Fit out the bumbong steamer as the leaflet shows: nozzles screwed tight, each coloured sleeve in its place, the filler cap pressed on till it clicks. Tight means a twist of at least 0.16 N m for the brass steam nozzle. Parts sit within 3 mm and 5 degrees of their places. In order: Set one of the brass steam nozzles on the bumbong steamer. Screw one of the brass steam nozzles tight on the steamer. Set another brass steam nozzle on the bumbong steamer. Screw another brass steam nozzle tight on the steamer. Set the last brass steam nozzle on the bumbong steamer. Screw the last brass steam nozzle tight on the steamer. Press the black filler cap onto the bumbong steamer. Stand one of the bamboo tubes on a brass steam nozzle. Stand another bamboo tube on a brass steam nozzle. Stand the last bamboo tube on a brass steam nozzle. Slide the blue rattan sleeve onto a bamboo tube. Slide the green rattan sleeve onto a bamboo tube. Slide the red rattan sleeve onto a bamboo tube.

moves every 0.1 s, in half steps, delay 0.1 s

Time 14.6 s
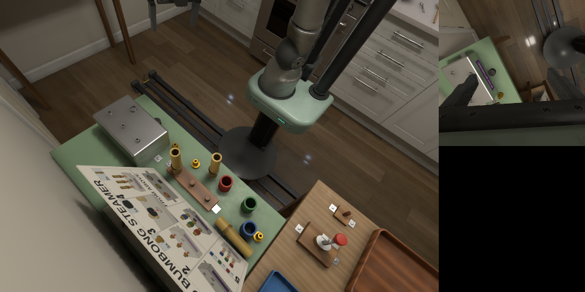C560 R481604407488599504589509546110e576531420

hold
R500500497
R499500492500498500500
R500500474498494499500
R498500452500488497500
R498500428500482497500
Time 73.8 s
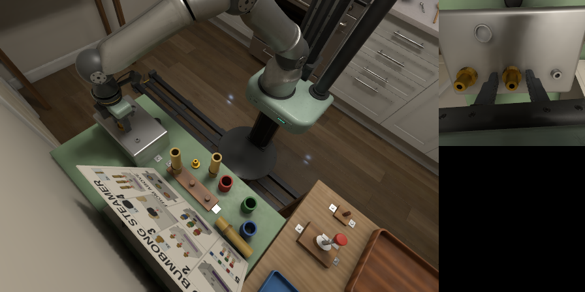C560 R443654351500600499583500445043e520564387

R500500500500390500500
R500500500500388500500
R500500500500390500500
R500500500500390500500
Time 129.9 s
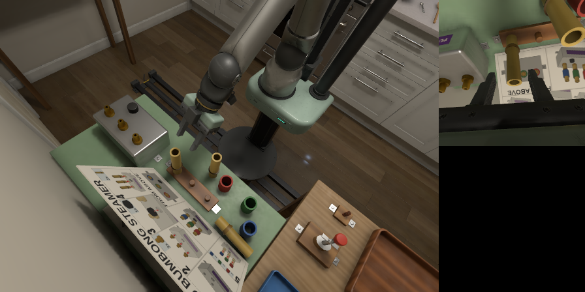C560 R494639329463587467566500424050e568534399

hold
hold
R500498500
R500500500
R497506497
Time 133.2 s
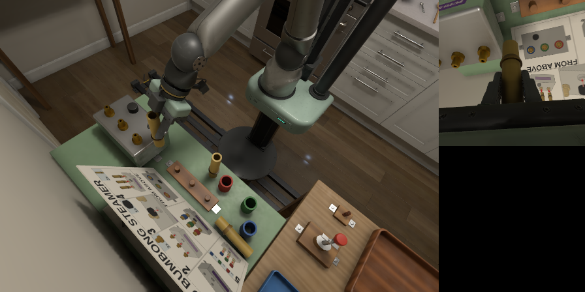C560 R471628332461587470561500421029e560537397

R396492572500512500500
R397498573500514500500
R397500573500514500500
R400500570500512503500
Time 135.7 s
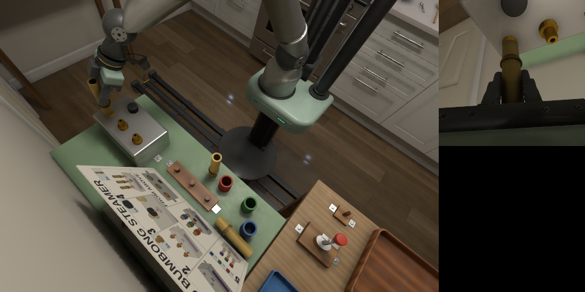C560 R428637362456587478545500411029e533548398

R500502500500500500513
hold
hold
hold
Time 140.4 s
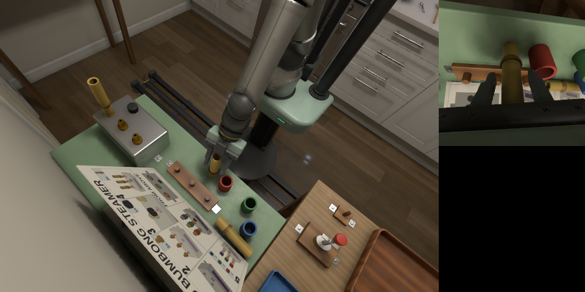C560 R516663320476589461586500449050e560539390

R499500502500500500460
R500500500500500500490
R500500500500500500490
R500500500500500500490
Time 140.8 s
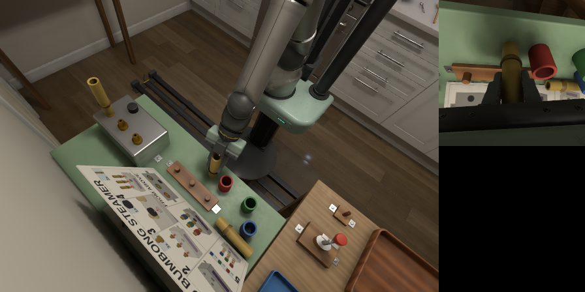C560 R516663320477589460586500449028e559539391

hold
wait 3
R500494500
R500482500
R499456502
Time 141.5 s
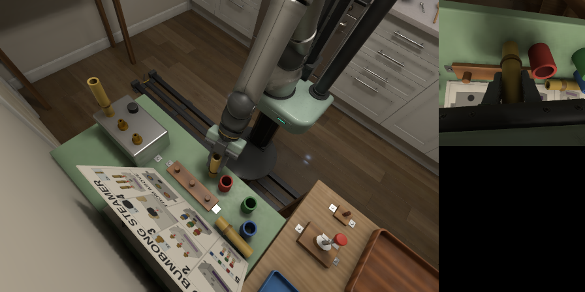C560 R516662320477589460586500449028e559539391

R493434502500502500500
R477418509500504500500
R456408515500508500500
R430406528500512500500
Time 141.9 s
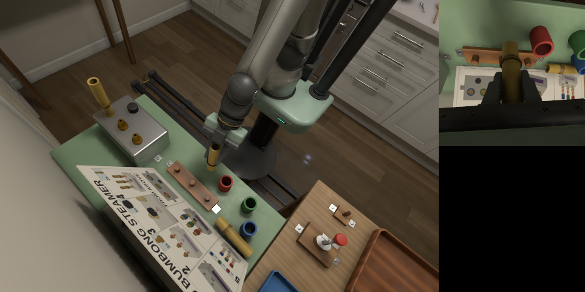C560 R513646322476589461585500447028e565535399

R408410535500516500500
R393428541500518500500
R389450543500520500500
R389474543502520501500
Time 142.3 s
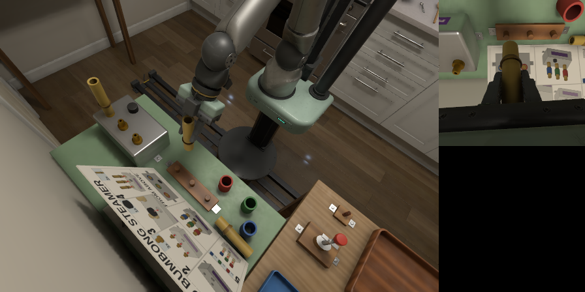C560 R489628331471589465576499435028e566534406

R389490543502520501500
R389498543500520500500e452516476
R389500543499520502500
R390500541499518502500
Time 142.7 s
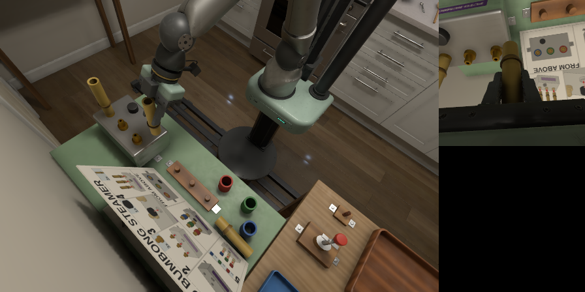C560 R464626341466589470566499425028e555537401

R395500542500518500500
R410500537500516500500
R430500528500512503500
R456500518500508503500
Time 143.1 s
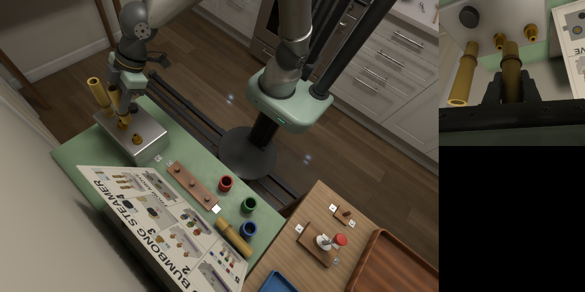C560 R444626349462589474556500417028e544542398

R480500509
R493498502500502500500
hold
hold
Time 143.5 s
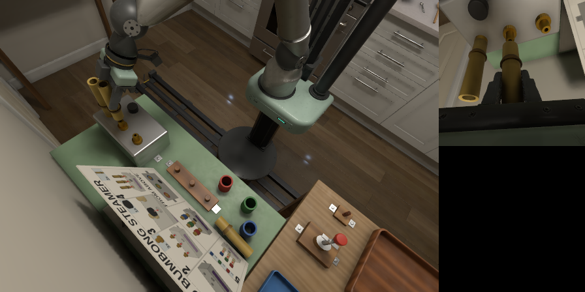C560 R441626350462589475555500416028e542543398

hold
R501502498
R501506498
R500516500
R498524499
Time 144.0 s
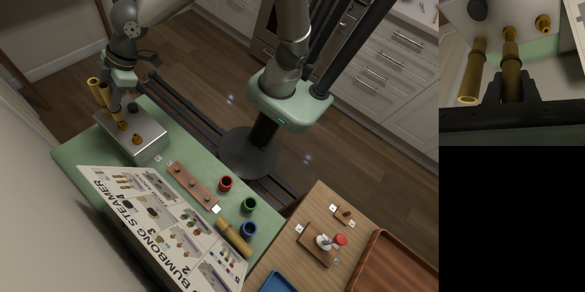C560 R442627350462589475555500416028e542543398

R498530499
R500532500
R499530502
R500528500
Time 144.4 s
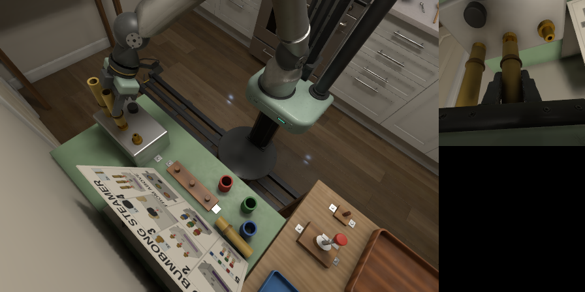C560 R441635350462589475555500416028e539545397

R500518500
R500508500
R500504500
hold
hold
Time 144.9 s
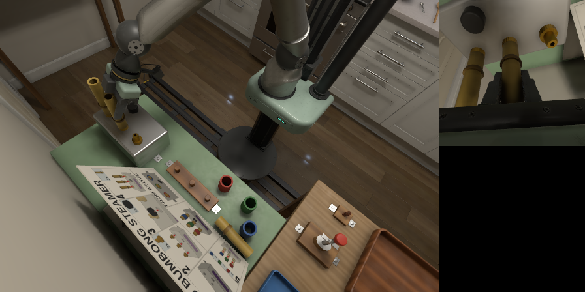C560 R441637350462589475555500416028e539545396

R500502500500500500514
hold
hold
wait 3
R503492503
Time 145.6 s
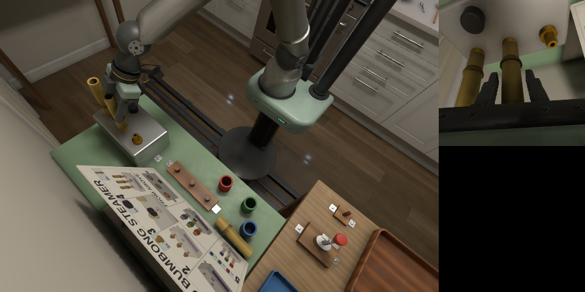C560 R441638350462589475555500416042e539545396

R508482506
R517464511
R521450512
R519446511
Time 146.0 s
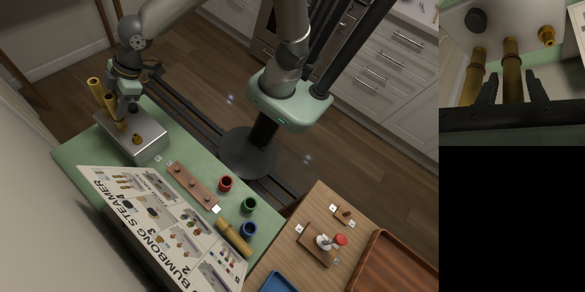C560 R443633351462589475555500416042e542543398

R512450507
R511450499501498498500
R517450488503492497500
R534464471508482494500
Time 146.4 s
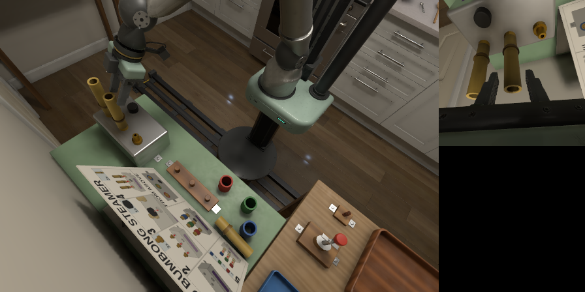C560 R447622352462589475555500417042e548540401

R554484457515474492500
R575498440520464488500
R589500431526458488494
R594502427529454490500
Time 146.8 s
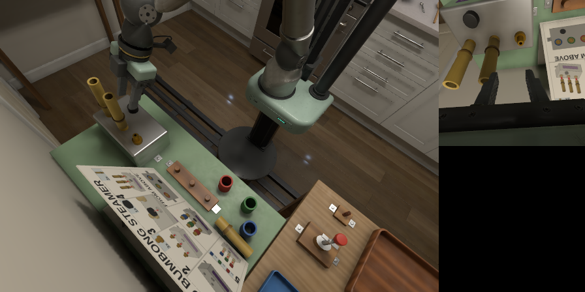C560 R461617341474594479573505432042e551539398

R594504427529452493500
R591502428529452496500
R590502429530452499500
R590508429529452503500
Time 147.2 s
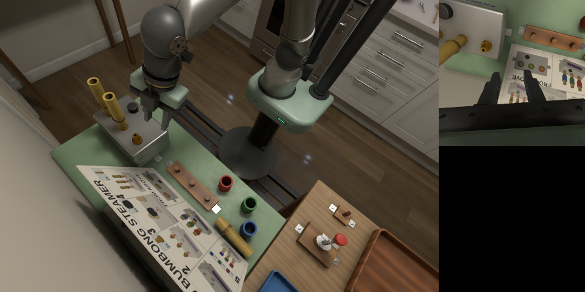C560 R479617327483598491591512461036e553540393

R588520428528452507500
R587544427528450510500
R584568427528450513500
R584584427524450518500
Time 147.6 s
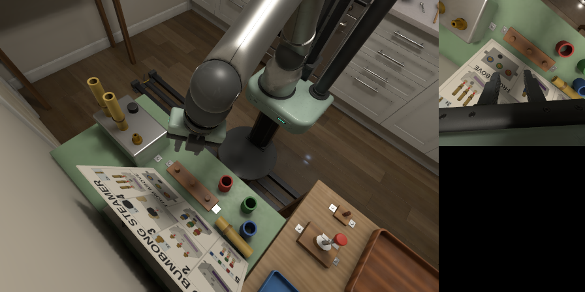C560 R501624309477597508597523506036e558544379

R584592424522450521500
R584592424521448522500
R580592426518450523500
R566584436512456520500
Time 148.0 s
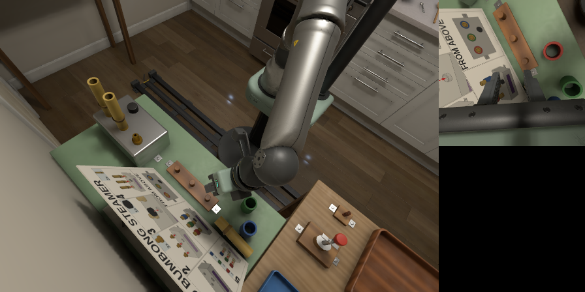C560 R517642295461591512585531542036e562550367

R553574448509464518500
R534550468504478511500
R518524484502490504500
R504508495502496501500
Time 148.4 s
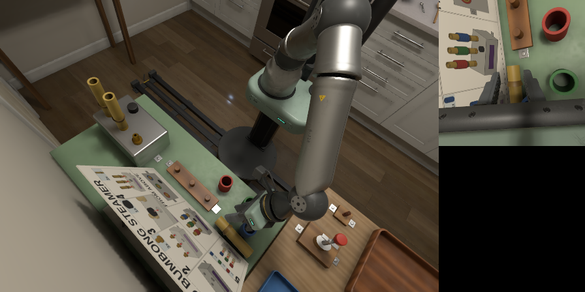C560 R529658283446584506566537565036e569559354

hold
R500500500
hold
hold
R498504499
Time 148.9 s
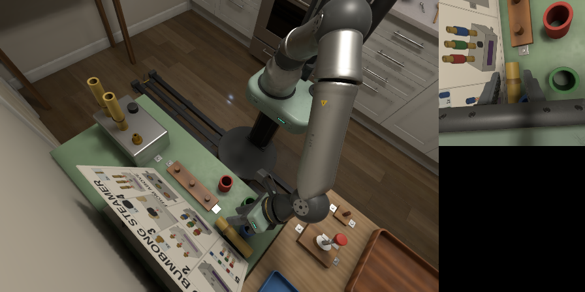C560 R530659283446584506565537566036e569559354

R496510499
R488522498500502500500
R484534497
R481542495499502502500
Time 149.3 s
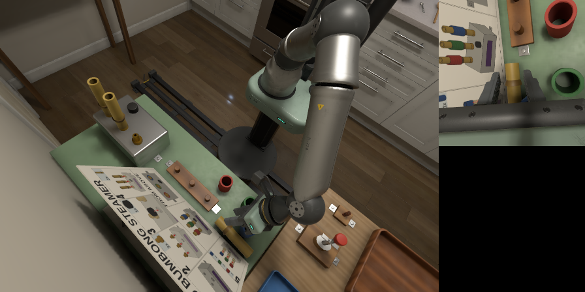C560 R528662282446584506566537566036e569560353

R480544493
R481544495
R483538496
R488526498
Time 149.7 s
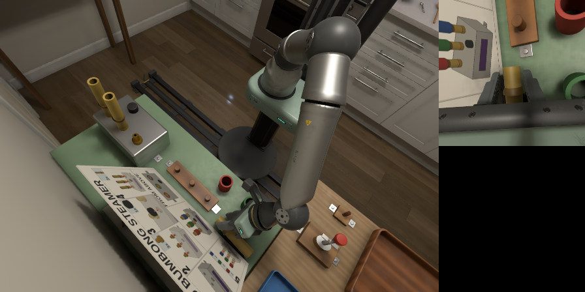C560 R524672281446584506566538565036e567566348

R493514499
hold
hold
R500500500500500500464
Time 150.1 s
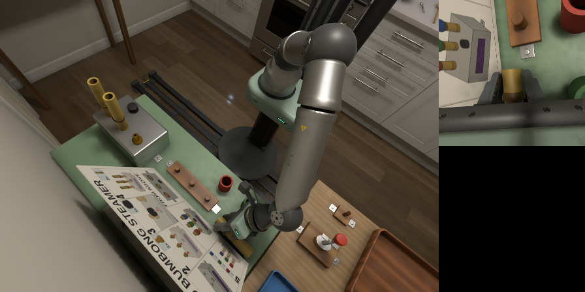C560 R522674281446584506566538565036e566568347

hold
hold
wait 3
R500496500
R501488498
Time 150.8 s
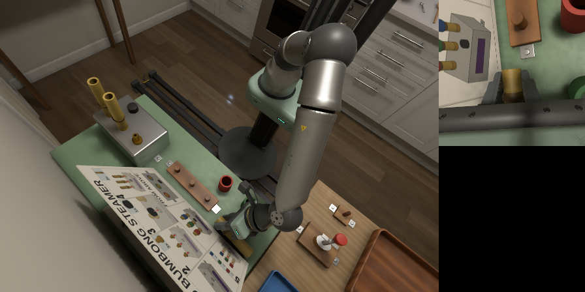C560 R522674281446584506566538565028e566568347

R500470497
R500450497
R500432500
R500422500
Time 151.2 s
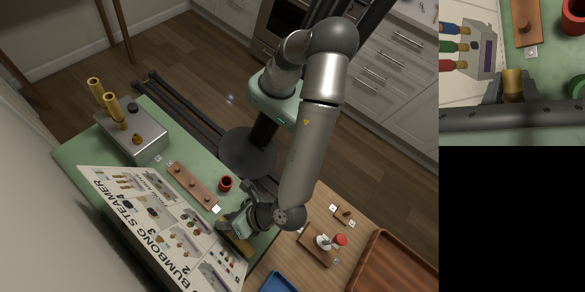C560 R522666280446584506566538565028e566564351

R500420503
R499424504497502497500
R490440509489506494500
R477462515483510489500
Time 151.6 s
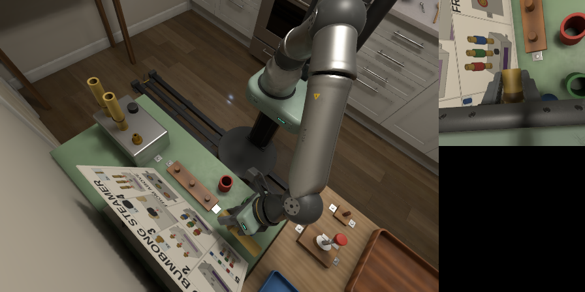C560 R522651281446584505566538565028e567558356

R464490522473516483500
R452510523464522481500
R447516526460526480500
R444516526457528480500
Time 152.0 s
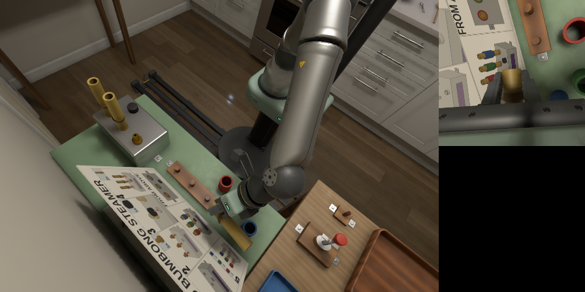C560 R513648286458590492579541544028e560550368

R440510531454530483500
R441504534453532484500
R440494538455534486500
R436488543453536487500
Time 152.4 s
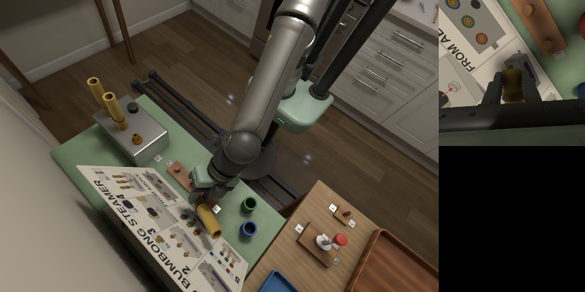C560 R500650293465588469591540509028e555545378

R431482549452538492500
R430476556454540493500
R429470563454540496500
R426466574453542500500
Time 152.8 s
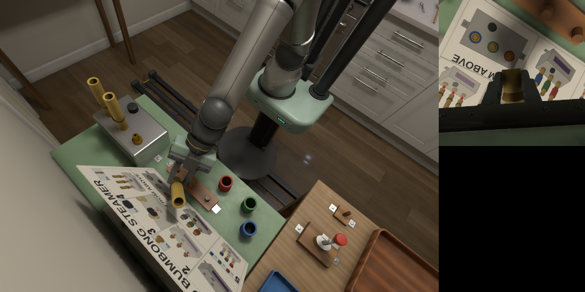C560 R487646303460578453591531474028e553542386

R427460582453542503500
R429456592454542506500
R431454602455542507500
R439456605458542510500
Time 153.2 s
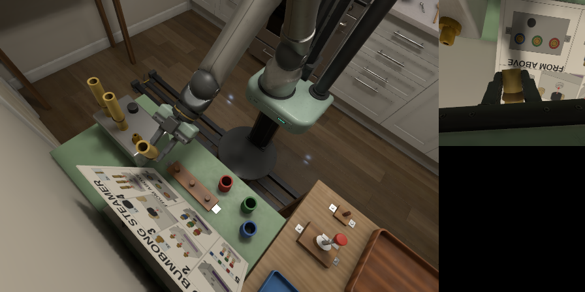C560 R471637321442559444576516437028e555539395

R450468588467536509500
R460488560478526508500
R468512526488514505500
R476532498495506503500
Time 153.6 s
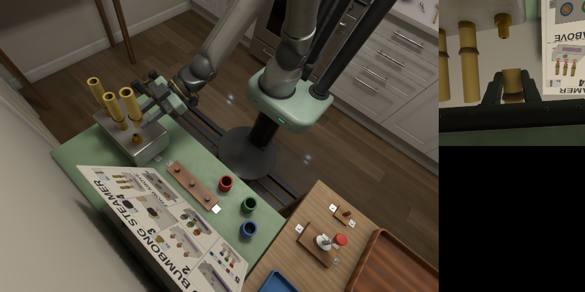C560 R459631340423540449555501417028e553538398

R480538486
R486534486
R493524489
R495514493
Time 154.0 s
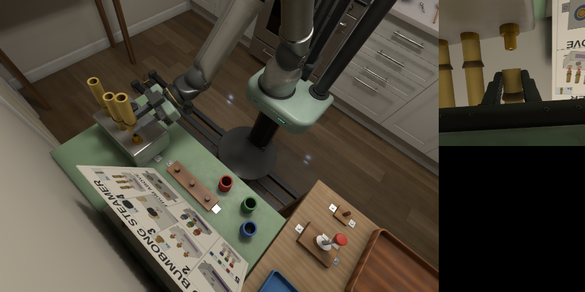C560 R455638338422538450554500416028e548542393

hold
R500500500
hold
hold
R500506500
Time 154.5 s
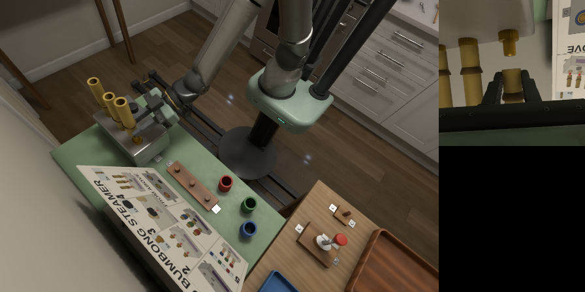C560 R455639338422538450554500416028e546543392

R500512500
R500524500
R500532500
R500526500
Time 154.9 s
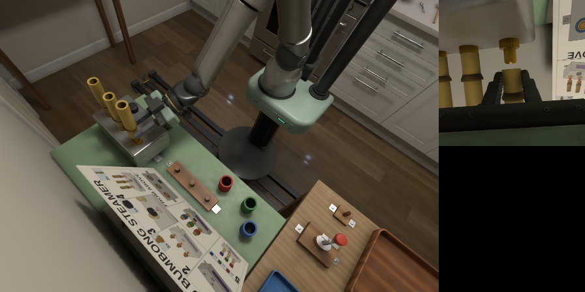C560 R455643338422538450554500416028e544544391

R500516500
hold
hold
R497500497
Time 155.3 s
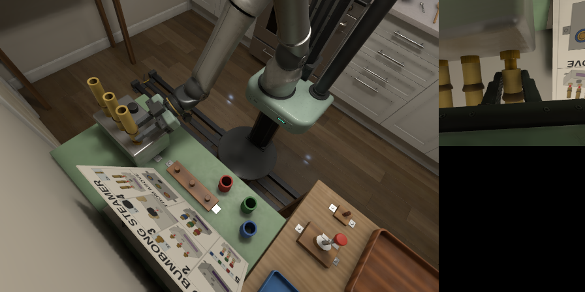C560 R455646338422539450554500416028e542546389

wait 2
R497502497
R497506497
R497516497
R497520497
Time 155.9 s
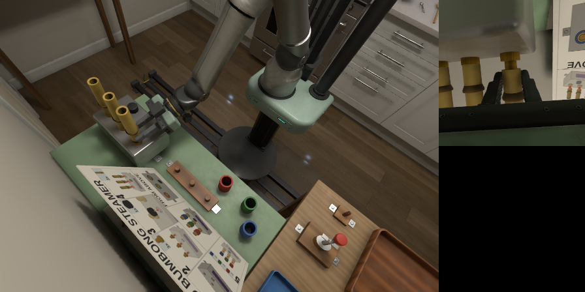C560 R455647338422539450554500416028e542547388

R497518497
R497510497
hold
R495504496
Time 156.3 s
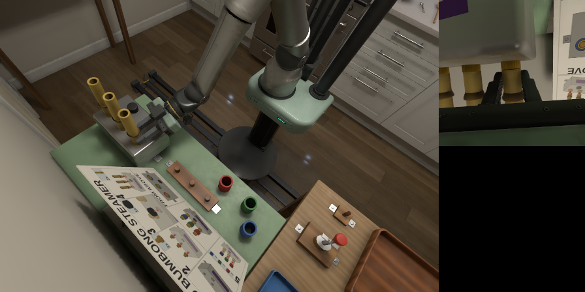C560 R455650338422538450554500416028e540548387

hold
hold
R498500499500500500500
hold
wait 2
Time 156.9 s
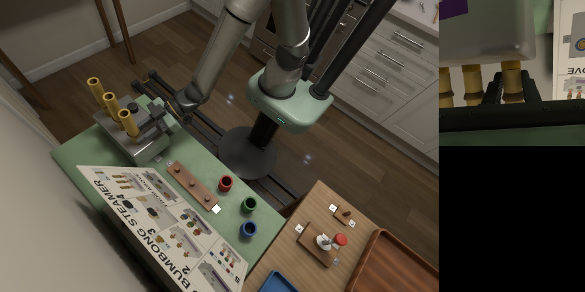C560 R455650338422538450554500416028e540548387

R500500500
hold
hold
hold
R500500500500500500514
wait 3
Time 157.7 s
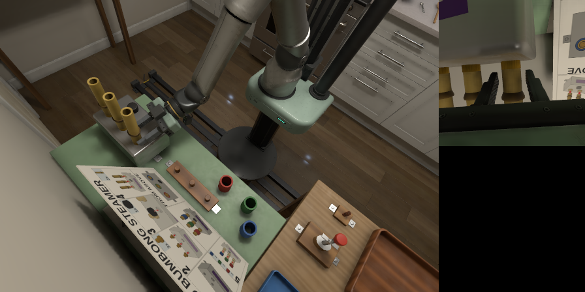C560 R455650338422538450554500416042e540548387

hold
hold
hold
hold
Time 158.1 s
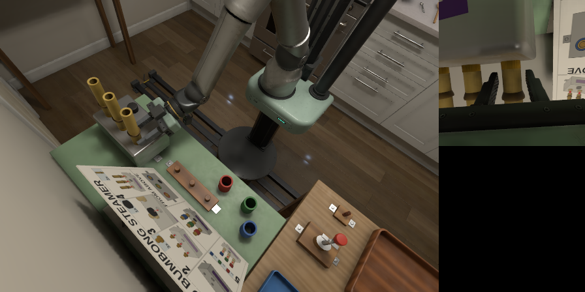C560 R455650338422538450554500416042e540548387

hold
hold
R502498501
R505494504
R518484513
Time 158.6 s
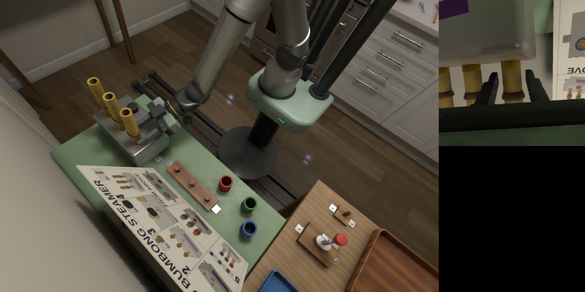C560 R456649338422538450554500416042e540548387

R532472521
R540464523
R539470519501498498500
R534484497501496496500
